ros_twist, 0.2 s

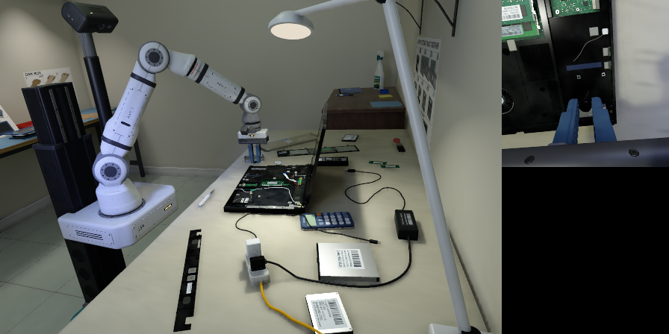R 458 341 68, 0 1 -100, -99 -15 0, 15. Base. Camera 962 -798 505, -39 85 -35, 92 39 -9

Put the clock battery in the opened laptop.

twist: {linear: {x: -0.005, y: -0.006, z: -0.003}, angular: {x: 0.00, y: 0.00, z: 0.00}}
gripper: {position: 0.013}
cmd_vel: {linear: {x: 0.000, y: 0.000}, angular: {z: 0.00}}
